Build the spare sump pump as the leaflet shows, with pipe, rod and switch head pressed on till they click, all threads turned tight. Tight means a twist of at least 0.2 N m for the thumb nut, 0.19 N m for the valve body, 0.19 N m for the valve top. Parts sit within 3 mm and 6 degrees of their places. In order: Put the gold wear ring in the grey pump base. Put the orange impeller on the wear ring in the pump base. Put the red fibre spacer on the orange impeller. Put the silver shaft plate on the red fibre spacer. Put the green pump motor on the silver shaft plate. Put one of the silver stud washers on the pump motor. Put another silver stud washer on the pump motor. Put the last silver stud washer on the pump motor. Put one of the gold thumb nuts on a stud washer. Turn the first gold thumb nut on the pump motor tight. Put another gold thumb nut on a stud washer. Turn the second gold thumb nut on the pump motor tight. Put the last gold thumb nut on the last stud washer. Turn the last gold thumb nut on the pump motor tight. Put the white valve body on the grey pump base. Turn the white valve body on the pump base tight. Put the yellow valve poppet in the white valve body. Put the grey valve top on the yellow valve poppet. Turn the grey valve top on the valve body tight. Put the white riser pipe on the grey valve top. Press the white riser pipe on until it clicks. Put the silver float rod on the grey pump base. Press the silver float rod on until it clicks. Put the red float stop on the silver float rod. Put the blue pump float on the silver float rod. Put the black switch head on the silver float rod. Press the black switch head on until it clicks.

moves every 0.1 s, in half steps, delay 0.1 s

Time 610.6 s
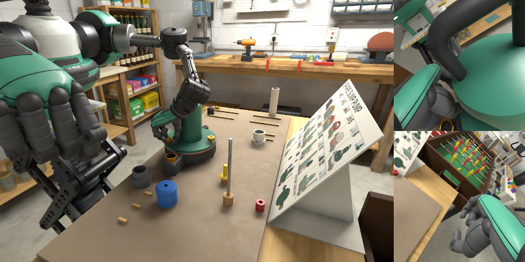C526 R465533302501600500594499465014t518526607i517568608m507543574r490541566l478539560e362513312 L478587414499598517589509456019t514474625i524439626m506440625r491460566l479461559e482517466

L496500501500612500500t501486497i499508498m500503498r499500498l500500499e485476454
L498500502500616500500m500503498r500500498l500500498
L499498504502616500500t500497499i500502499m500502499r500500499l500500499e491464479
L499498504502600498500t499503501i500499500m500500501r500500501l500500501
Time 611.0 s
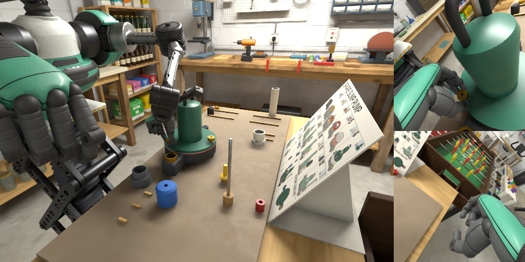C526 R465534302501600501594499465014t518526607i517568608m507543574r490541566l478539560e362513312 L477587414512599512528508404016t515472625i525440626m506440625r490460565l479461558e480511459

L498498500500520498500t500504500i500497500m500499501r500500502
L500500498500434500500t500504500i499497500m500498500
L503502495500392502500t500503500i499497500m500497500e503530510
L504502497500384502500t500493500i499504500m500504500
